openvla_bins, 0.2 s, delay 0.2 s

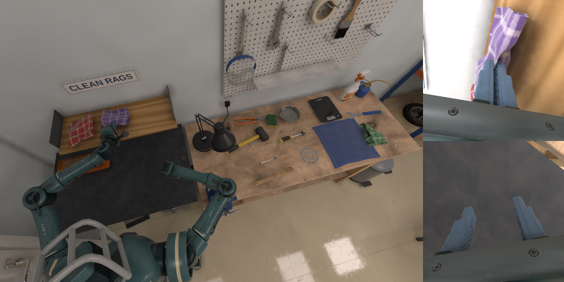R -217 187 1172, -3 25 97, 86 50 -10, 50. L -509 -84 1026, -23 -64 74, 12 73 67, 3. Base. Camera 1218, -4 -47 -88

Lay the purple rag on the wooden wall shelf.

128 128 128 128 128 128 116 131 140 131 128 128 128 0 128 128 128
